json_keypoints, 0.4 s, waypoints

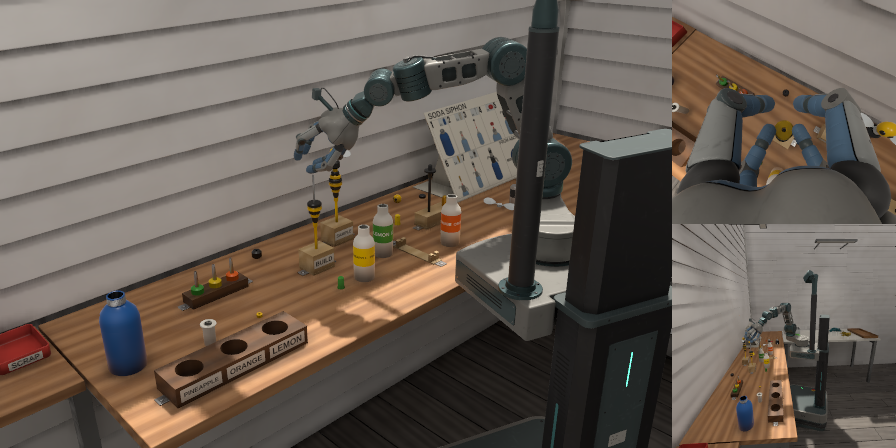R 453 432 302, 46 53 -71, 21 -84 -50, 41, tips 0 -30 157, 30 0 157, 0 30 158, -30 0 158. Base. Camera -1090 977 859, 85 -34 -41, -38 -92 -3
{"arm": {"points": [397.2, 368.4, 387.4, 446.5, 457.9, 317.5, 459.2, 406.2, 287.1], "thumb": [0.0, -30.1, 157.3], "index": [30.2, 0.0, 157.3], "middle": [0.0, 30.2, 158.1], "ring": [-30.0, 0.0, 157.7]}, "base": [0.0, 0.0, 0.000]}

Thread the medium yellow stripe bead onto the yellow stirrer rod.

{"arm": {"points": [396.5, 368.6, 378.6, 447.3, 452.0, 305.1, 457.0, 412.9, 282.0], "thumb": [0.0, -29.5, 157.7], "index": [30.5, 0.0, 157.4], "middle": [0.0, 22.2, 154.6], "ring": [-22.7, 0.0, 155.5]}, "base": [0.2, 0.0, 0.000]}
